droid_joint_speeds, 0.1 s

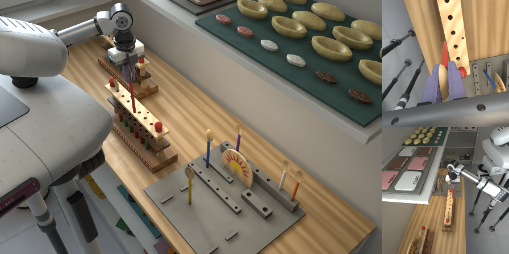R joints -89 109 59 117 57 106 63, 561 141 369, 0 -1 -100, 98 -20 0, 9. Torso joints 677. Base. Camera -81 -675 1101, 55 47 -69, 65 -76 0

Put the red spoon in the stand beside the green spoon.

[-0.09, 0.03, 0.29, -0.57, 0.28, 0.03, 0.74, 1.00, -0.009, 0.000, 0.000, 0.00]
